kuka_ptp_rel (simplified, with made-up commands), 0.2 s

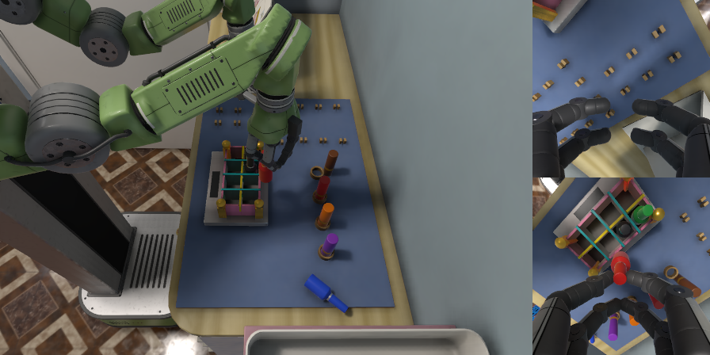R joints -17 -10 88 33 57 -144 24, 509 -71 1059, 2 0 -100, 65 76 1, 10, tips 18 -14 146, 18 12 146, -18 4 146, -18 -6 146. L joints 3 -27 66 79 125 142 82, 462 215 999, 14 0 -99, -76 64 -11, 21, tips 18 18 130, 18 -19 131, -18 -19 131, -18 19 131. Torso joints 809. Base. Camera 480 -461 1570, 2 55 -83, 100 -1 2

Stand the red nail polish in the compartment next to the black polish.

R: PTP_REL {A1 -0.65, A2 -6.10, A3 1.85, A4 5.54, A5 2.39, A6 -2.98, A7 3.03}
R: GRIP(0.0)
L: PTP_REL {A1 -0.01, A2 -0.27, A3 1.07, A4 -0.94, A5 0.12, A6 -0.17, A7 0.14}
L: GRIP(21.4)
SET_torso({t1 -1.9})
